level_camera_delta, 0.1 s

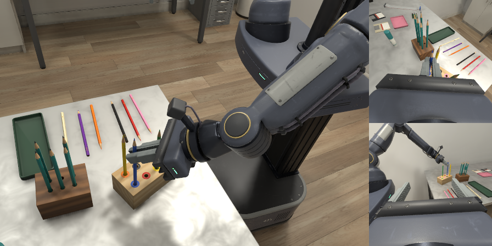R 4 371 868, 23 7 -97, -97 -2 -23, 110. L -45 466 363, -81 56 18, 21 0 98, 6. Camera 628, 8 71 70, 99 -11 0

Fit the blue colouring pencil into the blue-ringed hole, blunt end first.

R500500500500500500500 L500506500500500500494
